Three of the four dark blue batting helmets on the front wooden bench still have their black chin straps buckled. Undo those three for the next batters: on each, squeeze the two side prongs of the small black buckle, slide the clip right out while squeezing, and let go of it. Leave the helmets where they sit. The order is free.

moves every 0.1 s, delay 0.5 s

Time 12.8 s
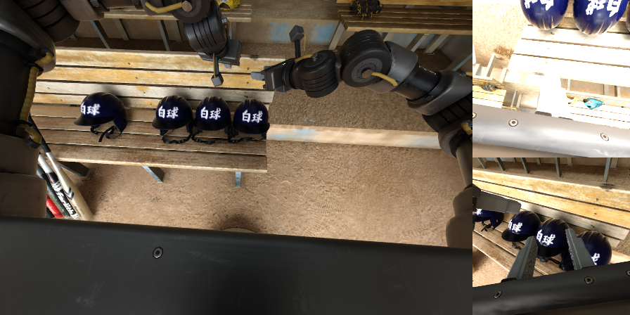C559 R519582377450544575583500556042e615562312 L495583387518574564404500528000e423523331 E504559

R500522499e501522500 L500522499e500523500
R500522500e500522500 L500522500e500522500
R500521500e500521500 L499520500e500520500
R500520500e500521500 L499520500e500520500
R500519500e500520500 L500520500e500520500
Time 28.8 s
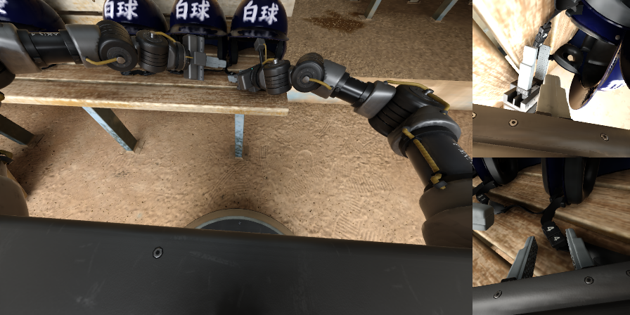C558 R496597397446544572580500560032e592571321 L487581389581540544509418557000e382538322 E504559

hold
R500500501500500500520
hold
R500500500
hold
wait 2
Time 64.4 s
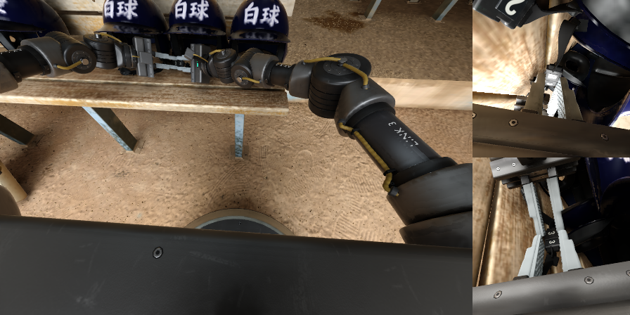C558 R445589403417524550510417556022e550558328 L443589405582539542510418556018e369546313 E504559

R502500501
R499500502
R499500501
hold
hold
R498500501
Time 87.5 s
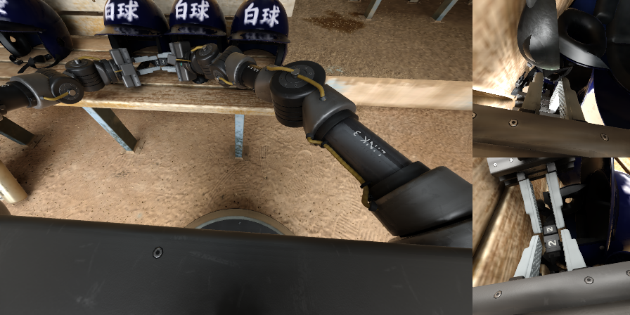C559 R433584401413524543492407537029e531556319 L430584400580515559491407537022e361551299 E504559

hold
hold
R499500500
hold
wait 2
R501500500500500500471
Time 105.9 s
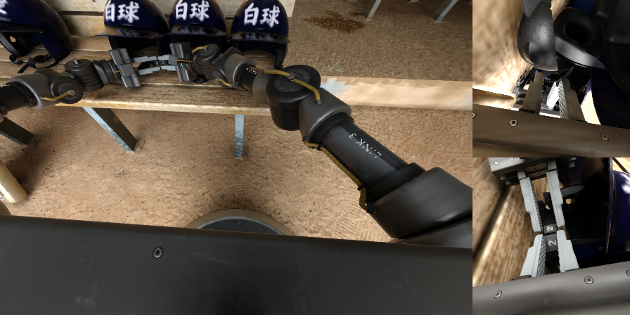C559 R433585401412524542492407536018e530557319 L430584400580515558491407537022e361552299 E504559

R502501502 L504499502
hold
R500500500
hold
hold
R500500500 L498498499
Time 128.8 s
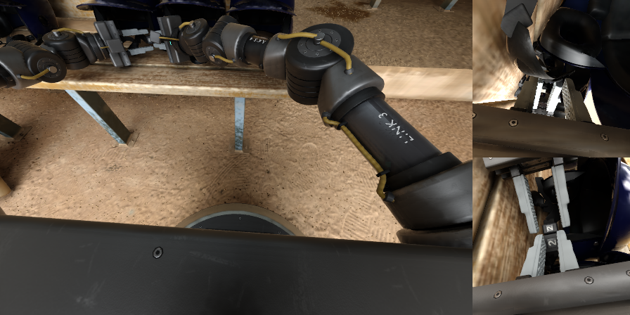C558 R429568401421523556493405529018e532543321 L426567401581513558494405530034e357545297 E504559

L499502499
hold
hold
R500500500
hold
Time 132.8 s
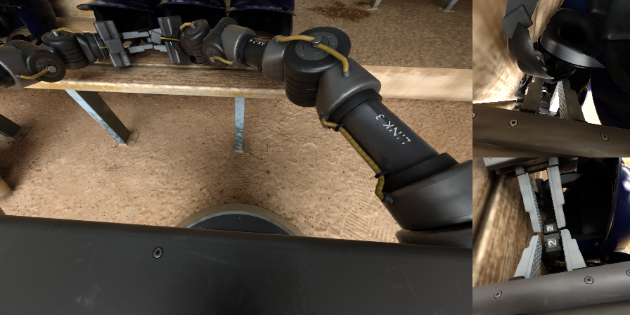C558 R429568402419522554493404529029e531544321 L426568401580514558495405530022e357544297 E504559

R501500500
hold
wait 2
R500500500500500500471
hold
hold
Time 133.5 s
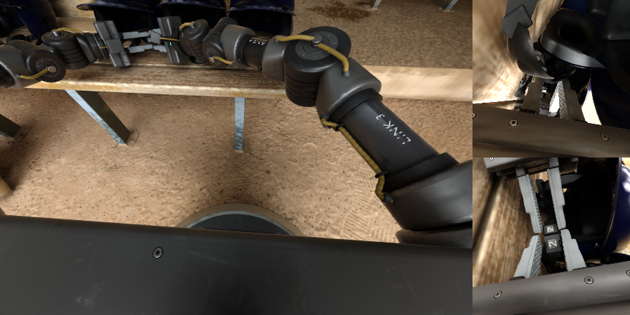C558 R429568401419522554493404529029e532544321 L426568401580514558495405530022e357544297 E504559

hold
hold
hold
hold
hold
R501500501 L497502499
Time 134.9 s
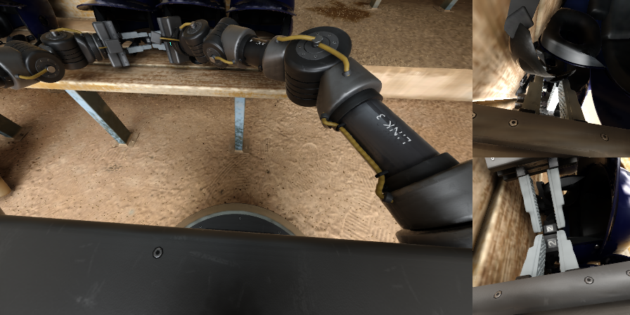C558 R429568401418522553494404529018e532544321 L425568400581514557495405530022e357545297 E504559

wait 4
R508501505500503499504
hold
R507500505500502499500
hold
hold
hold
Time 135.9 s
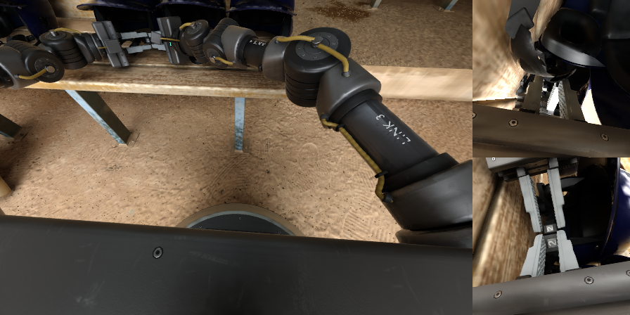C558 R428568401418521553494404529018e532544321 L425568400581514557495405530022e357545297 E504559

hold
hold
hold
hold
hold
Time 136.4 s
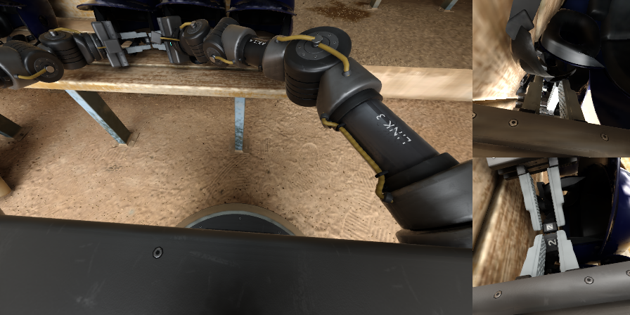C558 R429568401418522553493404529018e532544321 L425568400581514557495405530022e357545296 E504559

hold
hold
hold
hold
hold
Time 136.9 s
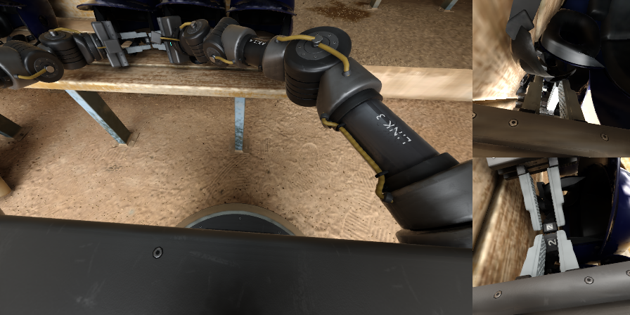C558 R429568401418522553493404529018e532544321 L425568400581514557495405530022e357545296 E504559

hold
hold
hold
hold
L490502499
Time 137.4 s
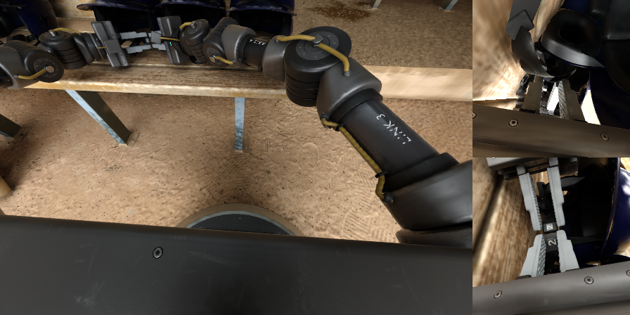C558 R429568401418522553493404529018e532544321 L425568400581514557495405530022e357545296 E504559

L488502499
L487502498
L486502498
R509501506 L487502499
hold
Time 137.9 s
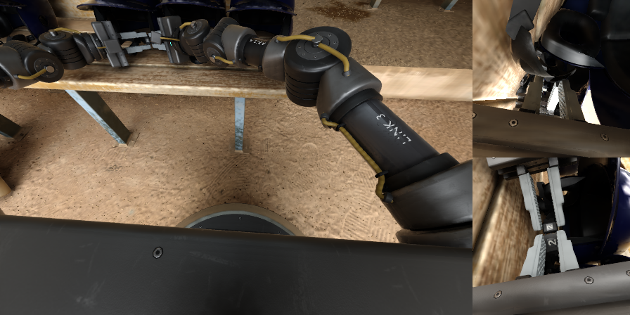C558 R429568401418522553493404529018e532544321 L425568400581514557495405530022e357545296 E504559

hold
hold
hold
R508500505500503499490 L492502500
L495502501
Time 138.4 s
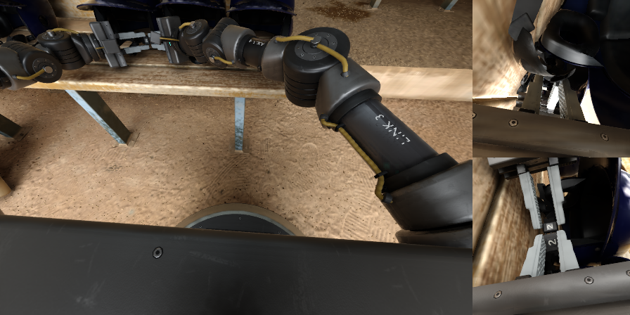C558 R428568400418522552493404529018e531544321 L424568399582513556495405530022e356545296 E504559

L498502501
L499502502
L499502501
hold
R505500503
hold
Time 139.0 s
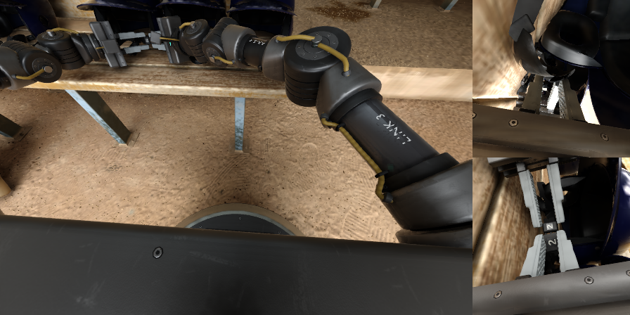C558 R429568401418522553493405529018e532544321 L424568400581514557495405530022e356545296 E504559

hold
L499502501
L501502501
L503502501
L503502501
R503500502 L502502501500500499500
hold
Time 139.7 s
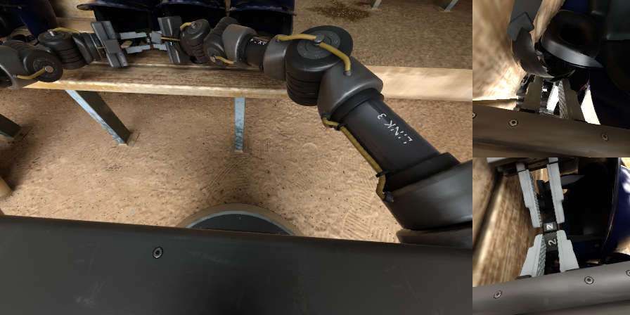C558 R429568401419522554493405529018e532544321 L424568400581514557495405530022e356545296 E504559

hold
R502500501500500500504
hold
hold
hold
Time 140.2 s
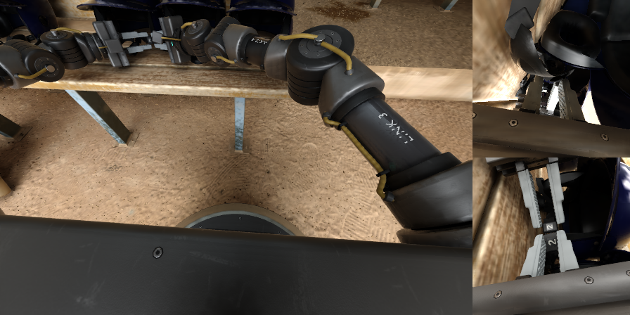C558 R430568402419522554493405529018e533544322 L425568401580514558495405530022e357544297 E504559

hold
hold
L498501499
L495501499
L492501498
R502500502 L490502498
L489502498
L489502499
L489502499
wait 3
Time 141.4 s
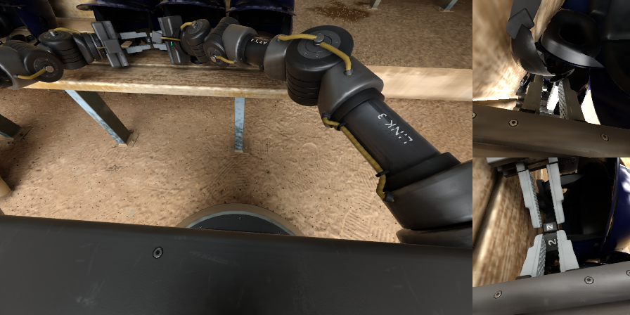C558 R429568401418522553493405529018e532544321 L424568400581514557495405530022e356545296 E504559

R507501505500503500490 L496502501
L500502502
R507500504 L504502502
L505502502
L503502501
hold
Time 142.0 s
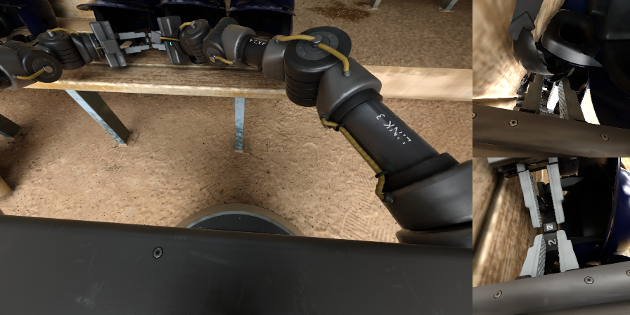C558 R429568401418522553493405529018e532544321 L424568400581514556495405530022e356545296 E504559

R501500501500500500500
hold
hold
L501501500500500499510
L501501500500500499506
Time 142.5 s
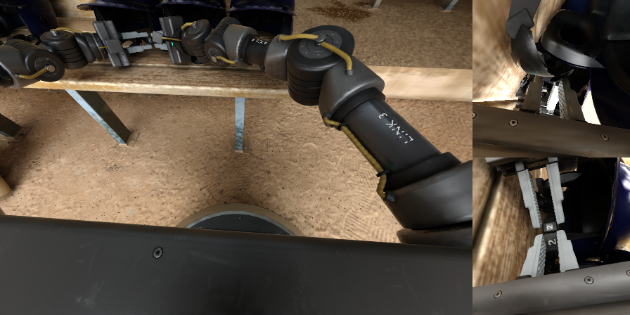C558 R430568402419522554493405529018e533544322 L425568401580514558495405530022e357545297 E504559

hold
hold
hold
R501500500
L502501500
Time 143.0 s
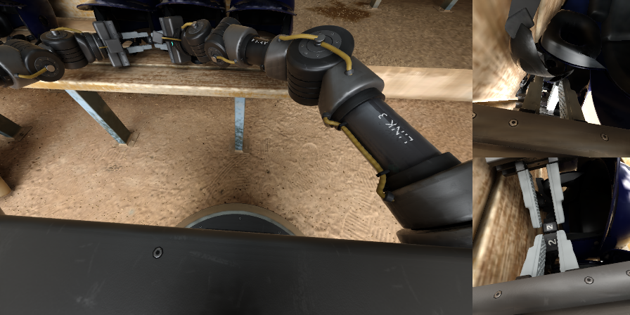C558 R430568402419522554493405529018e533544322 L425568401580515558495405531022e357544297 E504559

L503501500
L504501500
hold
R500499500
hold
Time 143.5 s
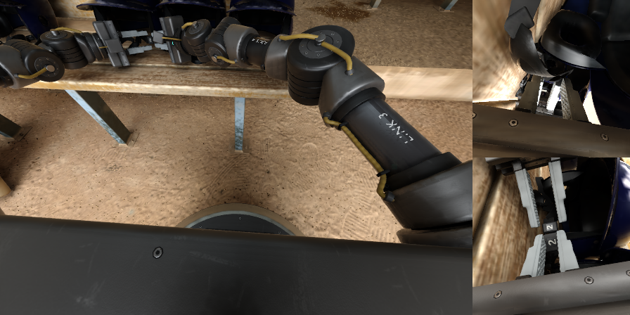C558 R431568402419522554493405529018e533544322 L425568400580514558495405531028e357545296 E504559

hold
R500500500
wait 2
L503500500
L504500501
hold
L502500500
hold
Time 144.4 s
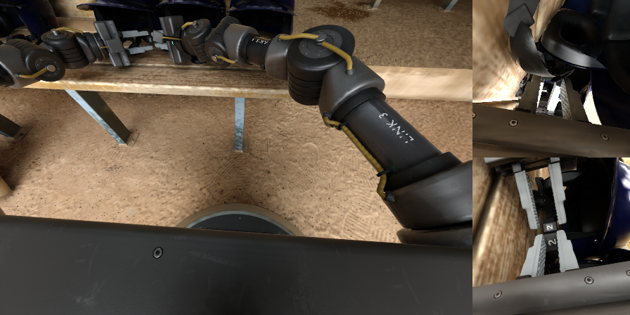C558 R430568402419522554493405529018e533544322 L426568401580515558495405531028e357544297 E504559

hold
hold
L500500500500500499472
hold
hold
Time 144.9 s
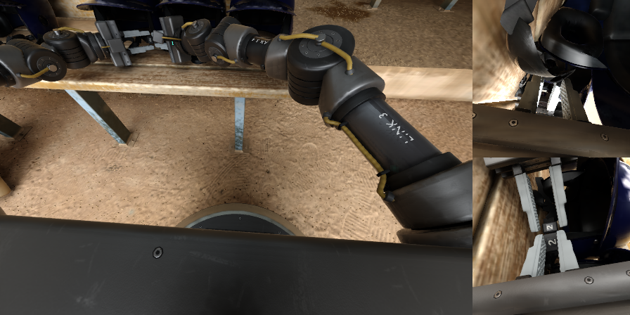C558 R430568402419522554493405529018e533544322 L427568401580514558495405531028e357545297 E504559

hold
hold
hold
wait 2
R500500500500500500510
R500500500500500500509
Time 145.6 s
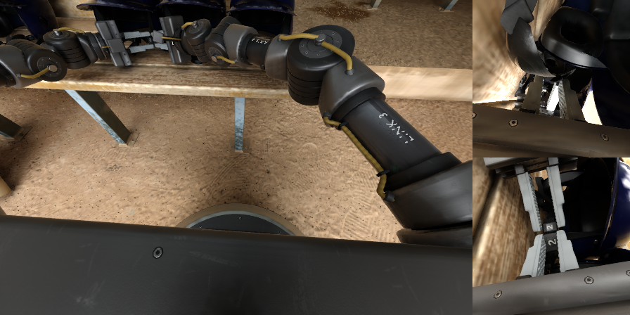C558 R430568402419522554493405529018e533544322 L427568401581514558495405531022e357545297 E504559

hold
hold
hold
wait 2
R499500501
R498500501
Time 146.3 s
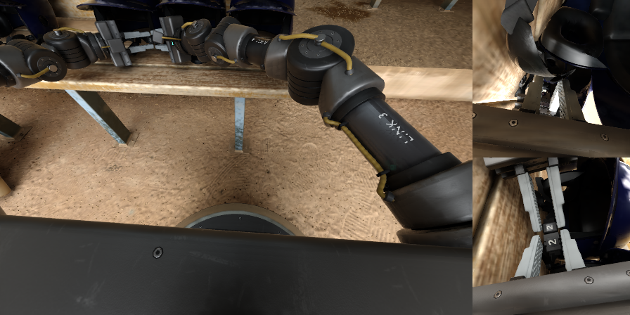C558 R430568402419522554493405529027e533544322 L427568401580514558495405531022e357545297 E504559

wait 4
R499501501
hold
hold
hold
R501499500
hold
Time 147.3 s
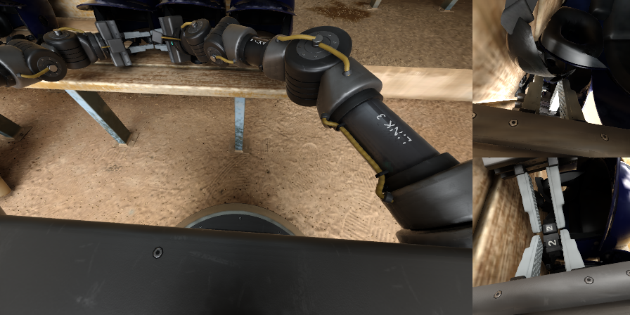C558 R430568402419522554493405529027e532544321 L427568401580514558495405531022e357545297 E504559

hold
R500500499
hold
hold
hold
hold
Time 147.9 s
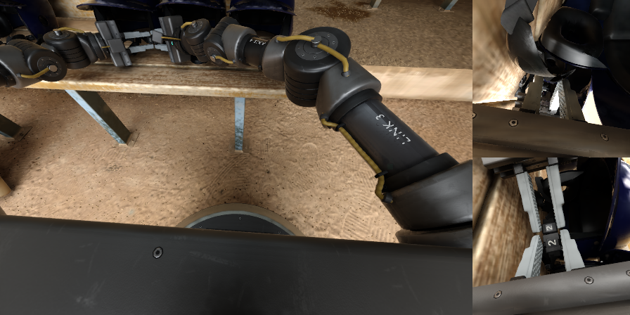C558 R430568402419522554493405529027e532544321 L427568401581514558495405531022e357545297 E504559

hold
R500501500
hold
hold
hold
R500500500500500500473
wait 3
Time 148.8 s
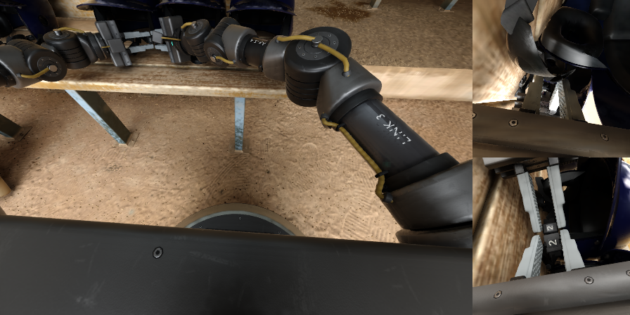C558 R430568402419522554493405529027e532544321 L427568401581514558495405531022e357545297 E504559

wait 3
R500500500
hold
hold
R500500500500500500510
R500500500500500500505
hold
R500500500
hold
hold
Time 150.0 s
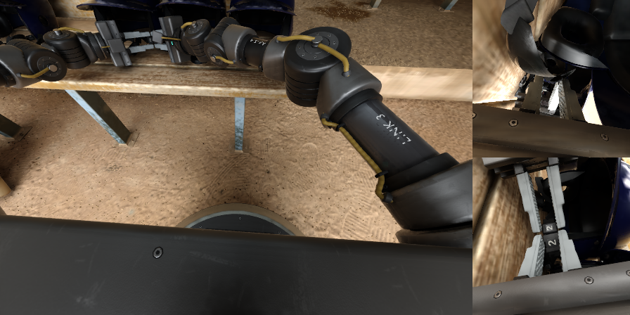C558 R430568402419522554493405529022e532544321 L427568401581514558495405531022e357545297 E504559

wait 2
R500500500500497501500
R500500500500492503500
R501500499499488504500
R501499499499487504500
R500499499500491503500
hold
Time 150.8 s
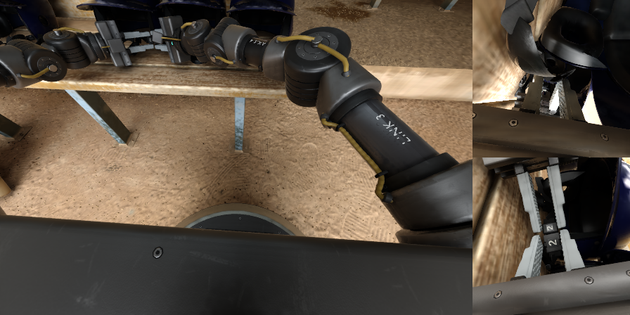C558 R430568402419522554493405529027e532545321 L427568401580514558495405531022e357545297 E504559

R500501500500498501500
hold
hold
R501501500
hold
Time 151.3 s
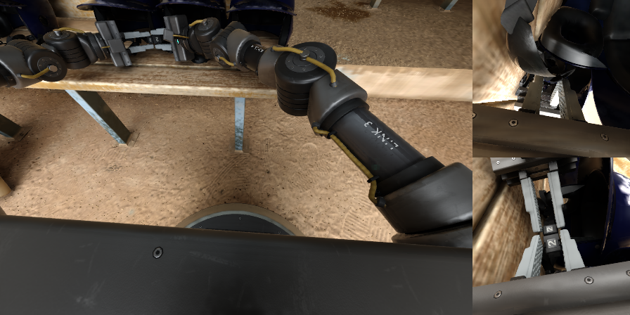C558 R430568402410518540493405529027e528550320 L427568401581514558494405531022e357545297 E504559

hold
R501501500501500501473
hold
hold
R501501501500500501500
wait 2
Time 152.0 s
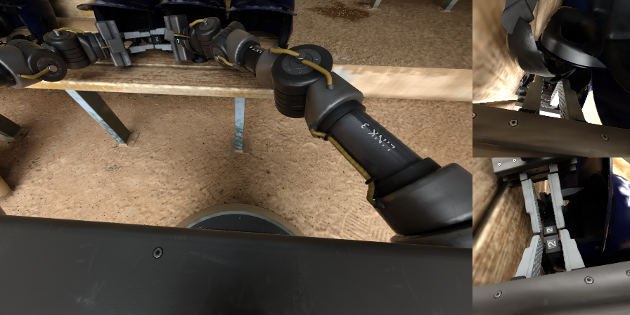C558 R430568402410518538493405529027e527550320 L427568401581514558495405531022e357545297 E504559

hold
hold
hold
R502501502 L497501499
R503501502 L494500498
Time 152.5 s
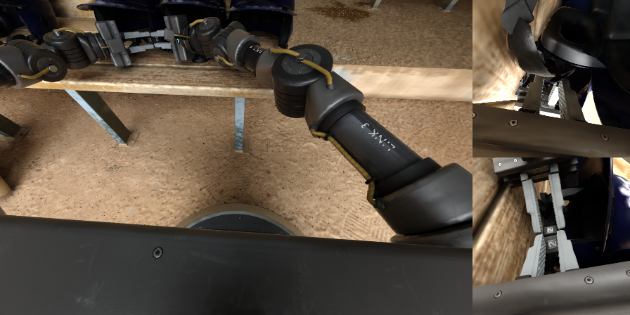C558 R430568402410519538493405529018e527550320 L427568401580514558494405531022e357545297 E504559

R505501504 L491500497
R506502505 L490500497
L490500498
R508502507
hold
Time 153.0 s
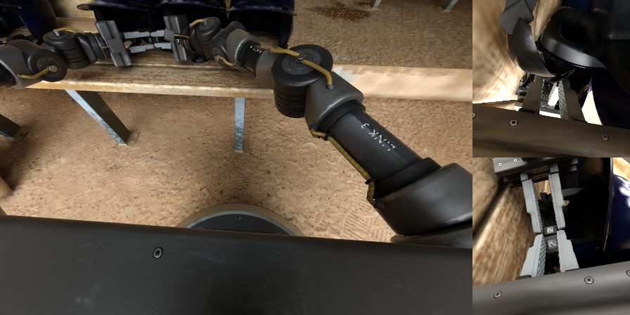C558 R430568401409519538493405529018e527550319 L427568401581514557494405531022e357545297 E504559

hold
R508502508501503501504
hold
hold
R507502506501502501504
L492501500
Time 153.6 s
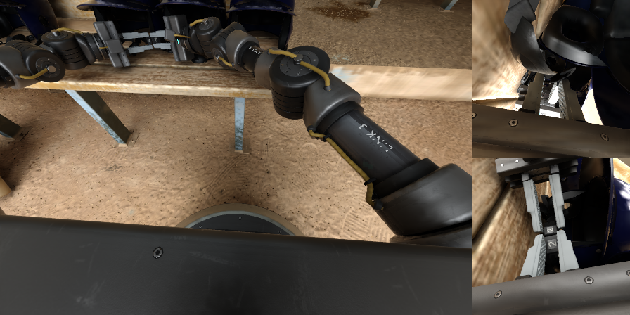C558 R429568401409518536492405529018e526550319 L426568400581514556495405531022e357545297 E504559

R507501506500502501500
hold
hold
R506501506 L496501501
R506501505 L499501502
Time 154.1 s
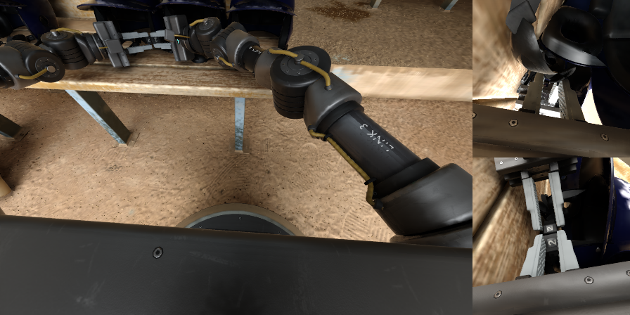C558 R429568401409518537492404529018e527550319 L426568400581514557495405531022e357545297 E504559

R505501504 L502501502501499500500
R503501503 L503501502
L503501502
R502501501
hold
hold
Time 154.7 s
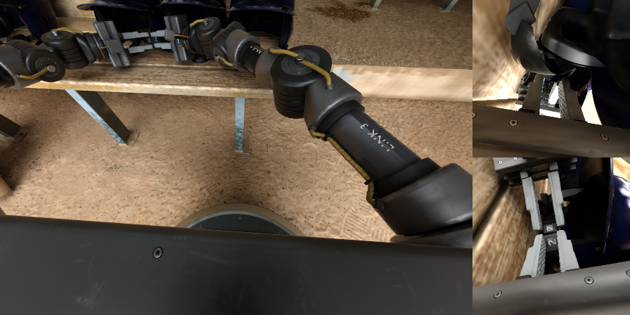C558 R430568402409519538493405529018e527550320 L426568400581514557495405531022e357545297 E504559

R501501500501499501510
R501501500501499501509
hold
hold
hold
hold
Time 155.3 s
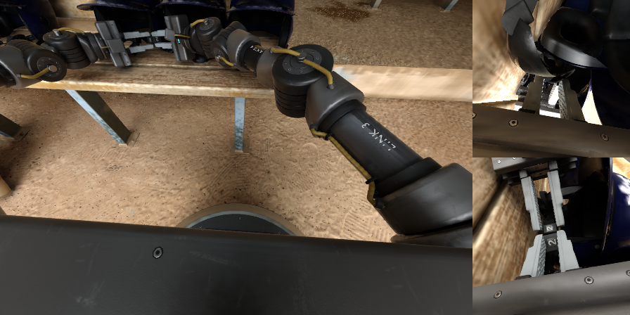C558 R430568402410519539493405529018e528550320 L427568401580514558495405530022e357545297 E504559

L501500500
hold
R500501500
hold
hold
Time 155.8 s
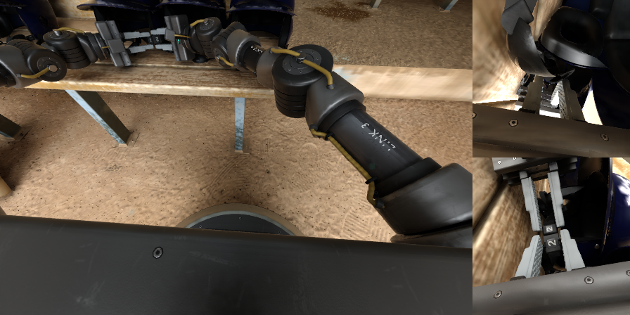C558 R430568402410518539493404529027e528550320 L427568401581514557495405530022e357545297 E504559

hold
hold
R500502501
hold
hold
R500501500
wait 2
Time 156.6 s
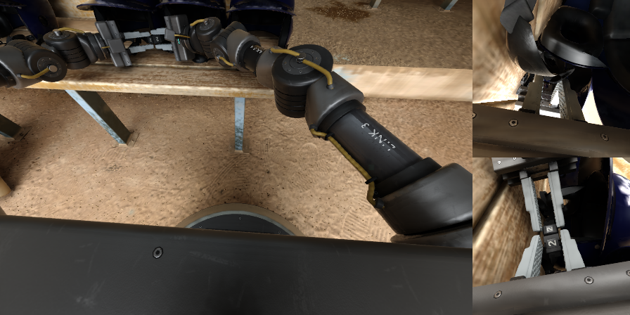C558 R430568402410519539493405529027e527550320 L427568401581514558495405530022e357545297 E504559

R500501500500500501473
hold
hold
hold
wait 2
R500501500500499502504
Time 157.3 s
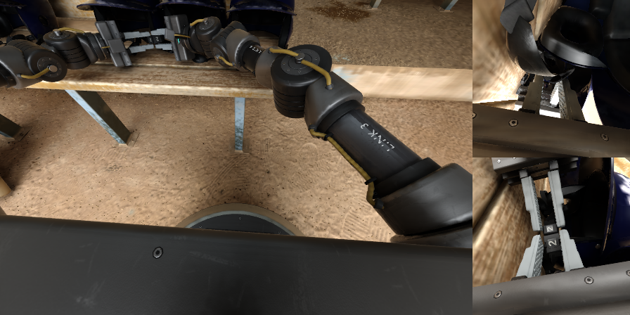C558 R430568402410519539492405529018e527550319 L427568401581514558495405530022e357545297 E504559

hold
hold
hold
hold
hold
R501501501 L497500499
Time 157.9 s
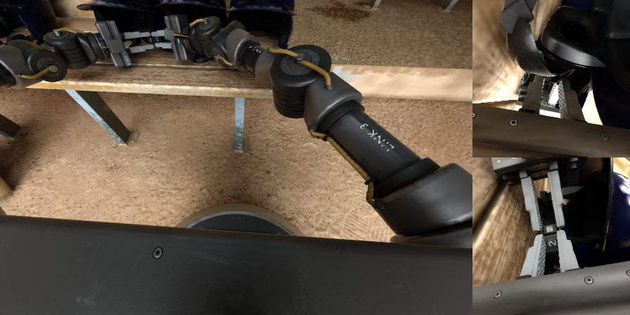C558 R430568402410519539492405529018e527550319 L427568401581514558495405530022e357545297 E504559

R503501501 L494500498
R504502502501500501500 L492500498
R505502504 L491501498
R506502505 L490501498
R507502506 L490501498
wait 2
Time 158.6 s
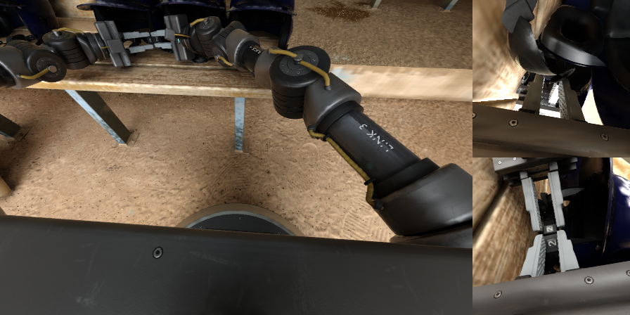C558 R430568402409519537492405529019e526550319 L426567400581513557495405530022e357545297 E504559

R507502507501503501490
hold
hold
hold
hold
